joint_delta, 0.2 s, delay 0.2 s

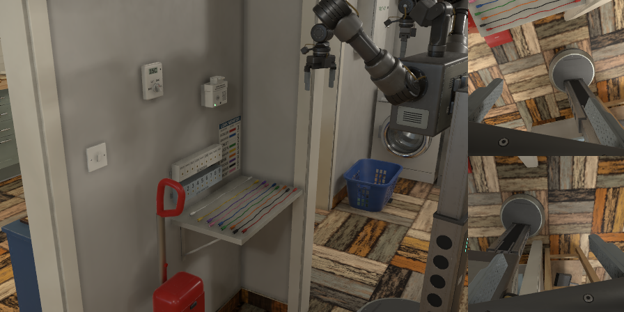R joints -8 141 63 134 -65 64 165, 280 -252 666, 0 0 -100, 34 -94 0, 110. L joints 148 36 -120 125 -71 42 153, 403 259 578, -1 0 -100, -34 -94 0, 110. Torso joints 931. Base. Camera -587 1951 966, 61 -72 -34, -76 -65 0

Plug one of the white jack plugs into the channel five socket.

R499502500499501500501500 L500501499500500499498500 B508499402
